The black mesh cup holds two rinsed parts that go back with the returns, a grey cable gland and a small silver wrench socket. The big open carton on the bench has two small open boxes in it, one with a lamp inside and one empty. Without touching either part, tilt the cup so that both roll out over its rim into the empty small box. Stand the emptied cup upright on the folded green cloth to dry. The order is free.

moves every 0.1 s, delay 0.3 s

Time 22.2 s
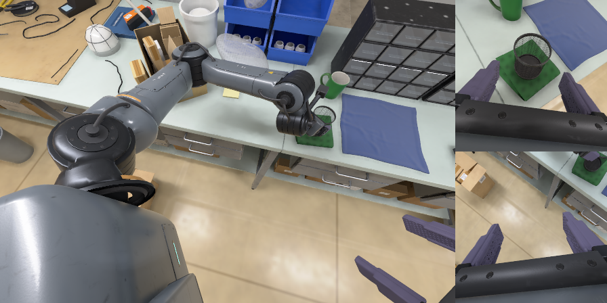C565 R555581248473583549584495555094e567539140 L571634342562562547560500420094e470594357

hold
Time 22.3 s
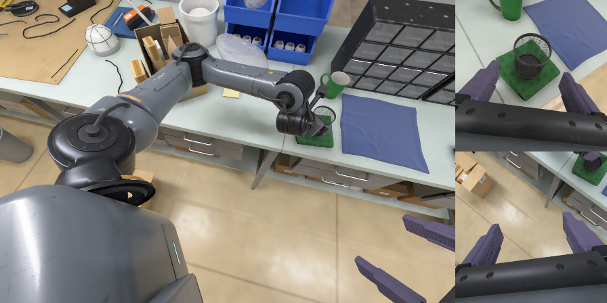C565 R555581248473583549584495555094e567539140 L571634342562562547560500420094e470594357

done
